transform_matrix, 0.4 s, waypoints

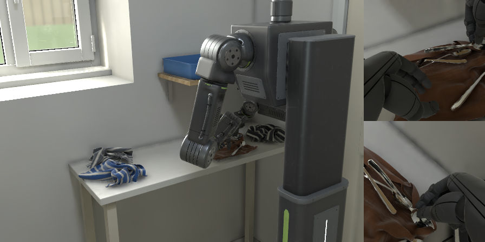R 456 -167 854, 5 -1 -100, 99 -14 5, 0, tips 13 45 103, 20 54 105, 6 56 105, -9 36 47, -18 35 42. L 389 -52 845, 12 -41 -90, -99 -14 -7, 20, tips 13 -23 104, 18 -56 105, 4 -56 105, -11 -56 102, -24 -58 92. Base. Camera -828 902 1420, 82 -50 -29, -53 -85 -3
right matrix: 0.138 0.989 0.049 0.456 0.990 -0.138 -0.007 -0.167 0.000 0.049 -0.999 0.854; gripper: 0.000; thumb: 0.013 0.045 0.103; index: 0.020 0.054 0.105; middle: 0.006 0.056 0.105; ring: -0.009 0.036 0.047; little: -0.018 0.035 0.042
left matrix: 0.096 -0.988 0.118 0.389 -0.900 -0.137 -0.415 -0.052 0.426 -0.066 -0.902 0.845; gripper: 0.020; thumb: 0.013 -0.023 0.104; index: 0.018 -0.056 0.105; middle: 0.004 -0.056 0.105; ring: -0.011 -0.056 0.102; little: -0.024 -0.058 0.092
base: 0.000 0.000 0.000

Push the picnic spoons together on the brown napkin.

right matrix: 0.138 0.989 0.049 0.456 0.990 -0.138 -0.007 -0.167 0.000 0.049 -0.999 0.855; thumb: 0.014 0.056 0.098; index: 0.019 0.048 0.104; middle: 0.005 0.052 0.103
left matrix: 0.118 -0.986 0.121 0.385 -0.888 -0.159 -0.430 -0.062 0.443 -0.057 -0.894 0.841; thumb: 0.012 -0.023 0.104
